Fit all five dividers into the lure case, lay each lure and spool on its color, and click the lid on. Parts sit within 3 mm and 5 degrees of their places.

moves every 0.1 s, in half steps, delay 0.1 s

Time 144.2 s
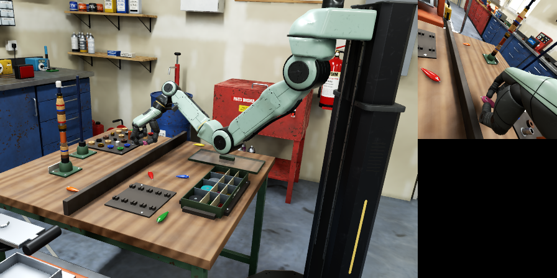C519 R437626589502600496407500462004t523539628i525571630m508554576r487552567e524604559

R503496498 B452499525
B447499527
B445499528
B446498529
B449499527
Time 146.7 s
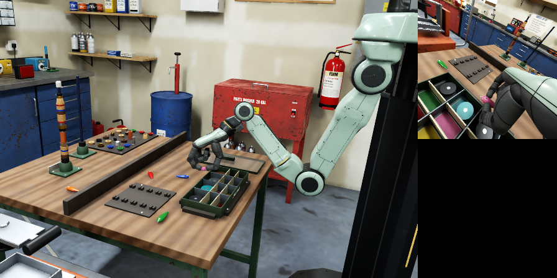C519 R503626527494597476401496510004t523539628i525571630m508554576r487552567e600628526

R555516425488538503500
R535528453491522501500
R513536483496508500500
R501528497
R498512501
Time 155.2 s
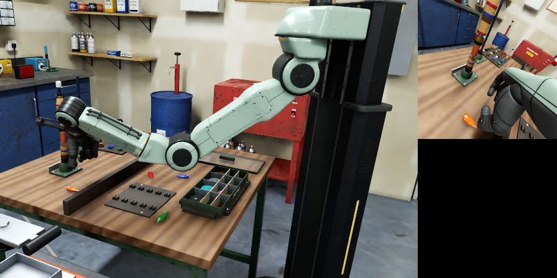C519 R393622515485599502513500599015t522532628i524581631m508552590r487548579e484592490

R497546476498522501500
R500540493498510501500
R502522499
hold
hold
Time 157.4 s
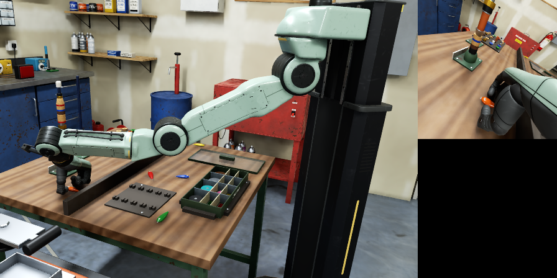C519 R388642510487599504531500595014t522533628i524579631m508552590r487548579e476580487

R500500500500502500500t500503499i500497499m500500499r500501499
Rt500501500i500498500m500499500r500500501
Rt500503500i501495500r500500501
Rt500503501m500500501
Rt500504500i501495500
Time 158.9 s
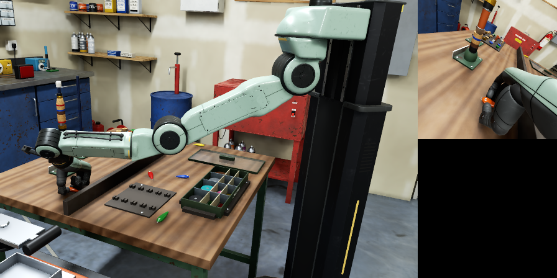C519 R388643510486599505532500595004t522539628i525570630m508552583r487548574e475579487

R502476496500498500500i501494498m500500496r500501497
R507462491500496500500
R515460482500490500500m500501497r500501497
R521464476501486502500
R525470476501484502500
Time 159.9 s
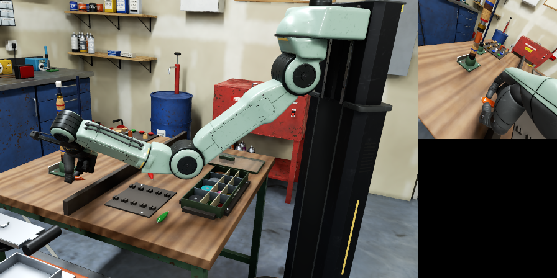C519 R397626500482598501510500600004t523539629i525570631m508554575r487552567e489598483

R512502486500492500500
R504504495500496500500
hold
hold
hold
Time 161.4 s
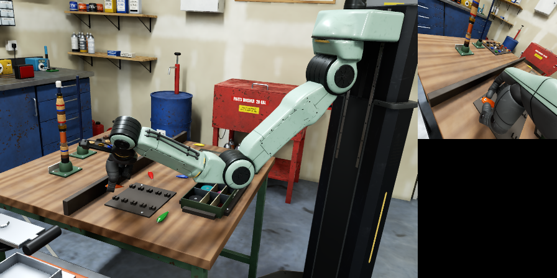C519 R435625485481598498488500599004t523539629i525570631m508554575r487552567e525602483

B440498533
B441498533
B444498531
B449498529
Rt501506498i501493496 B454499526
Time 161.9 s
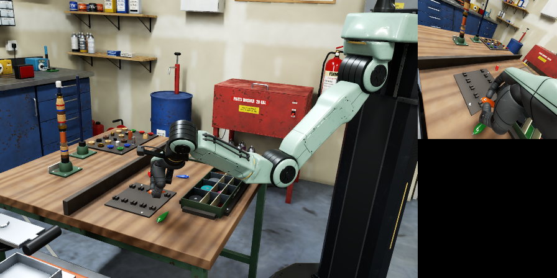C519 R468625479482598495475500597004t523539629i525570631m508554575r487552567e558602488

B461499521
B469499518
R498502501 B477499513
B486500507
hold
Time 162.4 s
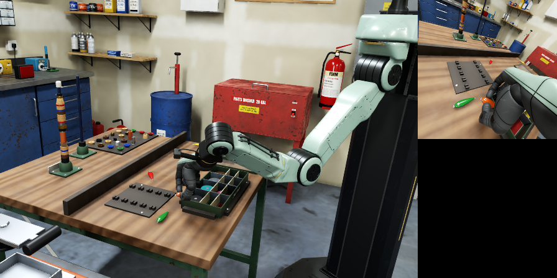C519 R487625478482598494468500595004t523539629i525570631m508554575r487552567e578602494

B500500497
B500500490
B500500481
B500500473
R499498503 B500500466
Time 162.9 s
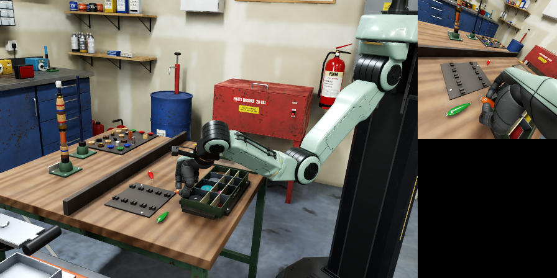C519 R484625487482598495474500596004t523539629i525570631m508554575r487552567e576602499

R497500502 B500500459
B500500453
B500500448
R501500502500502500500 B500500443
B500500439
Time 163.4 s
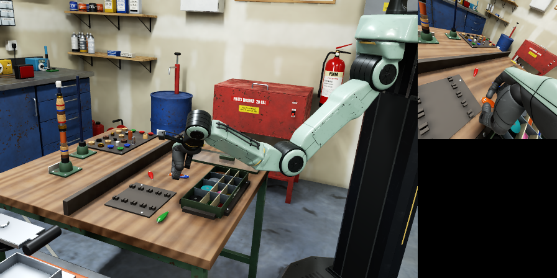C519 R476625516481598498490500599004t523539629i525570631m508554575r487552567e570602511

B500500437
B500500435
R501500502 B500500434
B500500433
B500500434
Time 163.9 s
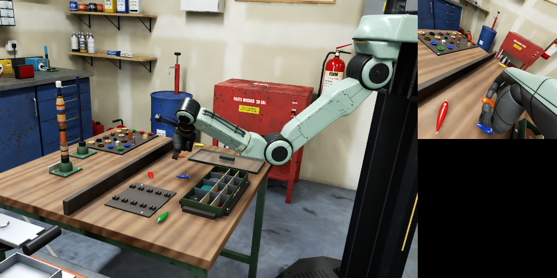C519 R475625561482598503515500599004t523539629i525570631m508554575r487552567e564602532

B500500436
B500500439
B499500442
B499500446
B500500451
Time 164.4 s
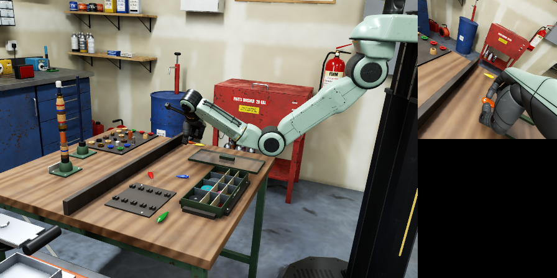C519 R484625603483598507538500593004t523539629i525570631m508554575r487552567e564602555

R499498498 B500500457
B500500464
B500500471
B500500479
R499500498 B500500486
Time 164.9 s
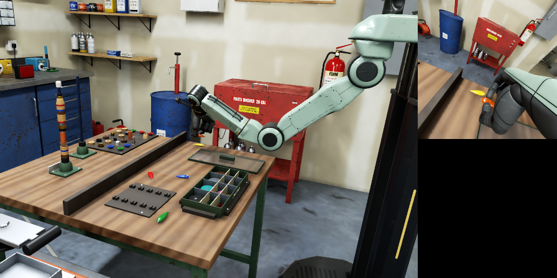C519 R494625627484598509551500586004t523539629i525570631m508554575r487552567e567602569

R498500497
hold
hold
hold
hold
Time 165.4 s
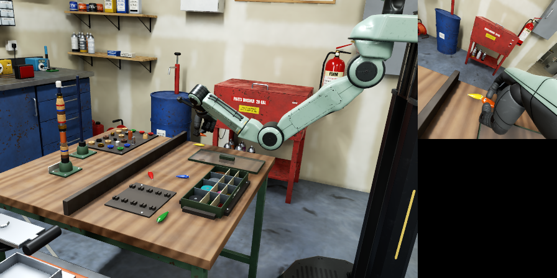C519 R495625630484598510552500585004t523539629i525570631m508554575r487552567e567602571

R508500474501488502500
R515502447502474503500
R523502426503464505500
R526502415504458507500
R527504405504452507500
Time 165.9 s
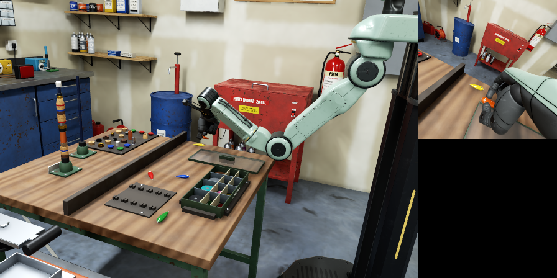C519 R498625617479597508533499594004t523539629i525570631m508554575r487552567e575610565

R530504398502450508500
R531502393500448507500
R532504390500444507500
R532504390499442510500
R532504390496444509500
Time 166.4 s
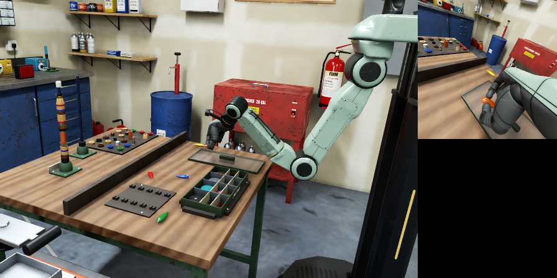C519 R506626585469595496478497598004t523539629i525570631m508554575r487552568e602626552

R529504389495444508500
R529504389495444508500
R529504389493444509500
R529504389492442507500
R529504389492442507500
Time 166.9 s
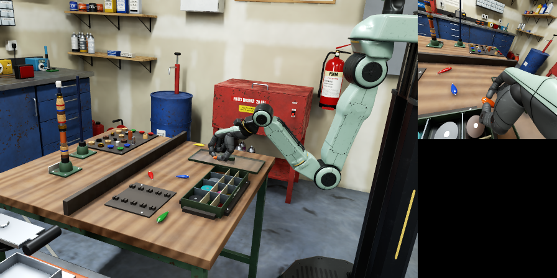C519 R514626557469593479436497577004t523539629i525570631m508554575r487552568e618631549

R526506391490444506500
R523510399490450506500
R520514413491456505500
R512528446494472501500
R504538479496488500500
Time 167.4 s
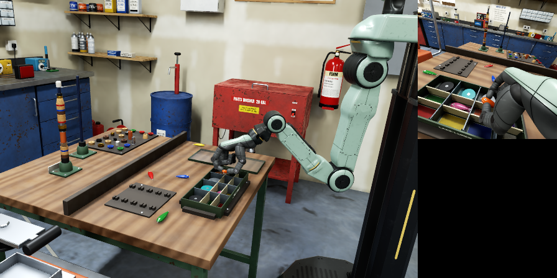C519 R521630529479590461408496540004t523539629i525570631m508554575r487552567e631632548

R500528496
hold
hold
hold
Rt500503499i500496498
Rt500501500i500499500
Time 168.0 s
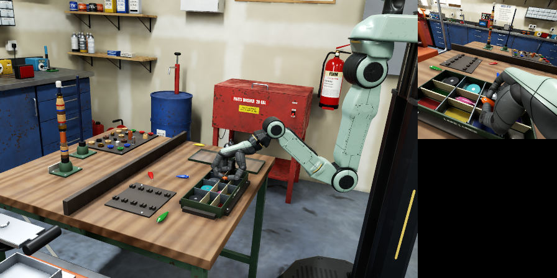C519 R521633528479589459408496539004t523539629i524570631m508554575r487552567e634632548

R500498500t500499500i500501500
R500496500
R500496500t500499499i500501499
R499494498t500499500i500501500
R490482492502496499500t501495501i500505500
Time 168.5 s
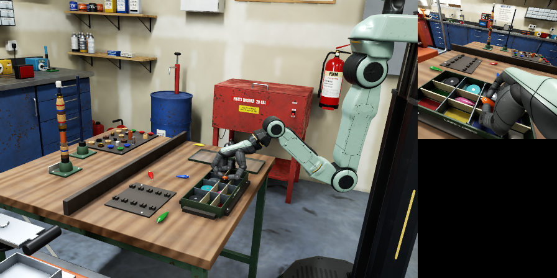C519 R521632528479589459408496539007t522537629i524572630m508554575r487552568e634632548

R478472478505492497500t500498500i500503500m500499505r500498504
R452480452513484494500t500497500i499505500m500498509r500497507
R428494427516476492500t499499499m500498509r500497508
R414500412521472492500t500496500i499505500m500500507r500499507
R411502407522470494500t500499500i500502500m500500505r500500505
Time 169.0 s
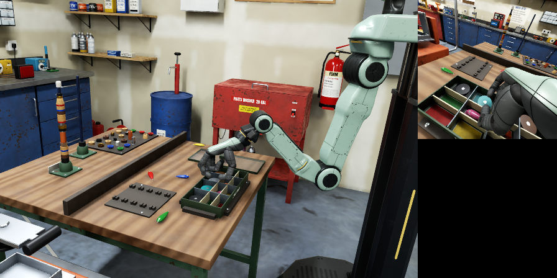C519 R509629516489594466403497525012t522533629i523578631m508552585r487549575e616630545

R413500405523470495500t500496500i500504500m500500504r500500503
R413500405522470498500t500499500i500502500
R415502409522470498500t500498500i499503500
R417502412521472499500
R421502415520474502500t500498500i500502500
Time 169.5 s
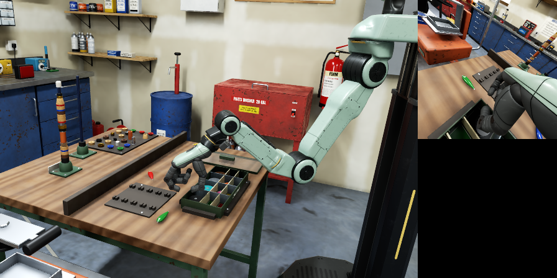C519 R483630490501599488400501494018t522530629i523583631m508552589r487549579e583615529

R428504420519476505500r500500501
R448510440514482503500
R468520466507488503500
R486518488502494503500
R496510498
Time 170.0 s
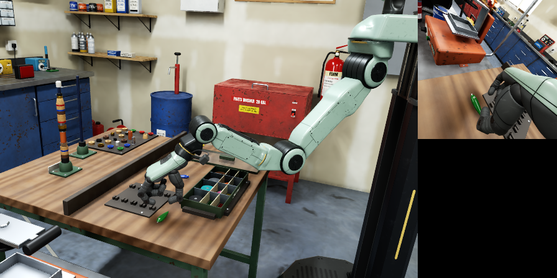C519 R471632477502600500402502479020t522529629i523584631m508552589r487549580e572605520

hold
hold
hold
hold
R503518489500502500500
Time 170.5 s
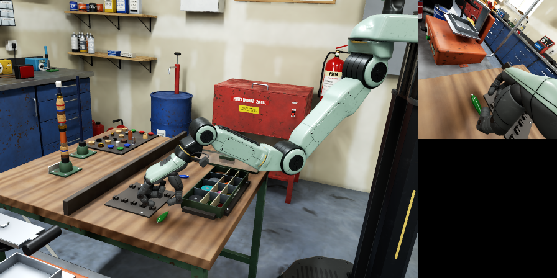C519 R471633477500600500402500479020t522529629i523584631m508552589r487549580e573605520

R504538476t500502500i500498500
R505548481t500502499i500498499
R502540492t500504499i500496499m500500498r500500498
R502524499t500502500i500499500m499500500r500500499
Rt500501500i500498500
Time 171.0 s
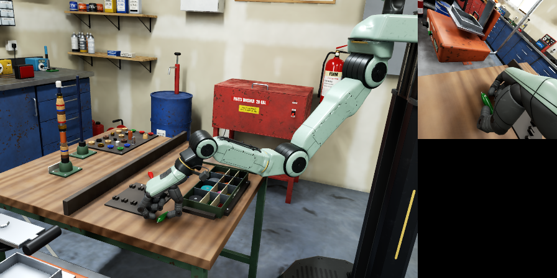C519 R471643473501600500402501480016t522532628i523581630m508552588r487549579e575606520

R500500500501500502500t500499500i500501500m500500501r500500501
Rt500499500i500499500
Rt500502499i500496499m500500498r500500499
R501500502t500501500i500499500m500500501r500500501
Rt500504500i500497500
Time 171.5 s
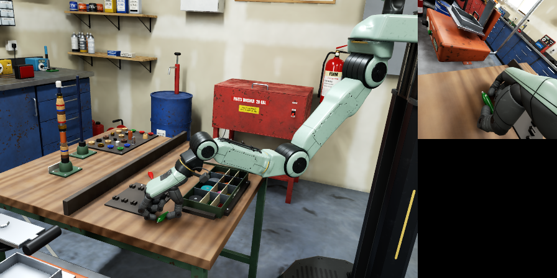C519 R471643473500600500402500480014t522533628i523578630m508552588r487549579e575607520

Rt500504501i501496501r500500501
hold
Rt500503500i501495500
Ri500495500
Rt500499499i500498499m500500499r500500499
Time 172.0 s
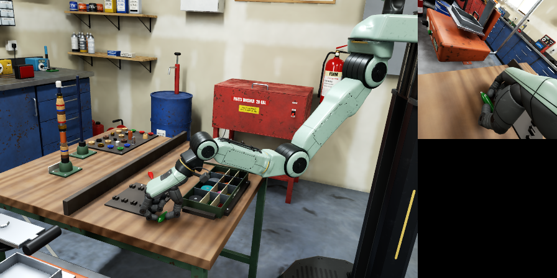C519 R471643473500600500402500480007t522537629i524574631m508552590r487549580e575607520

Rt500502498i500498498m500500497r500500497
Rt501504497i501496497m500499496r500500496
Rt501504498m500500496
Rt501504499i501495499m500500496r500500496
Rm500500496
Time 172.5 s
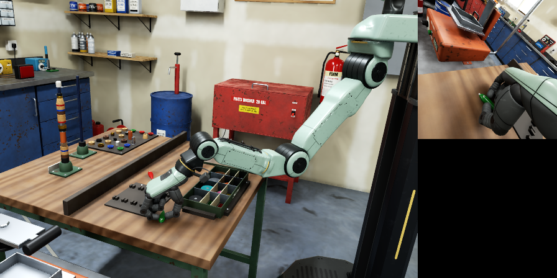C519 R471643473500600500402500480004t523538627i525571629m508552585r487549576e575607520

Rt500505499m500500496r500500497
R500496500t500506499i500495499m500500496r500501497
R501480502m500500496r500501497
R505456504498502501500t501506498i501494498m500500496r500501497
R519434512494508501500t501507498m500501497r500501497
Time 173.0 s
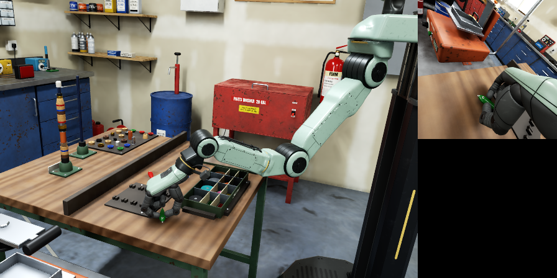C519 R472640473500600500402500480003t522539628i524570630m508552579r487550571e575607519

R538426524491514501500
R557446536485522502500
R571472544480526502500i501494497m500501499r500501499
R583490548478530502500
R589496554476534503500
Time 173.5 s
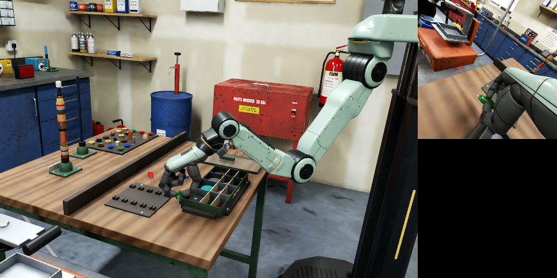C519 R485626481495599487400495498003t522539629i525570631m508553576r487551568e583614524

R590506553477534505500
R585514549481532507500
R568524539484524505500
R536536521492512502500
R509536507
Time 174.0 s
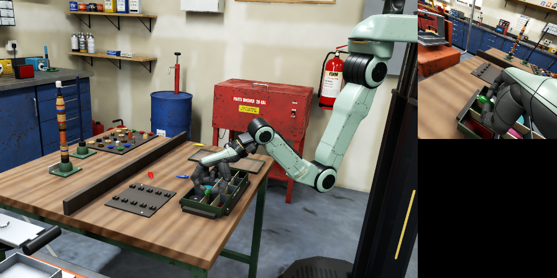C519 R506629493484594471404491526003t522539629i525570631m508554576r487551568e608627535

R500520500
R500506500
hold
hold
Rt501504498i500496498
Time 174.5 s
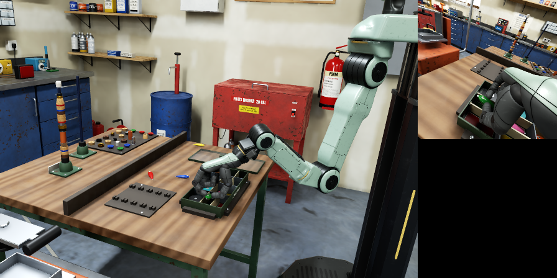C519 R506633493484594472404491526003t522539629i525570631m508554576r487551568e612629537

R500498500t500501500i500499500
R500496500t500499500i500501500
hold
R500498500t500499500i500501500
R500494500t500499500i500501500
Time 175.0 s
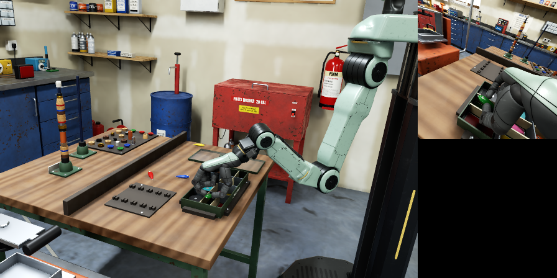C519 R506632493484595472404491526005t522538629i524571631m508554576r487551568e611628536

R495482508502494499500t500496500i499506500m500499505r500498504
R490472518503484498500t501493500i499509500m500499507r500497507
R478478537508466498500m500501508r500497508
R469492554512450497500t500498500m500500507r500499507
R464502564515442498500m500500506r500500505
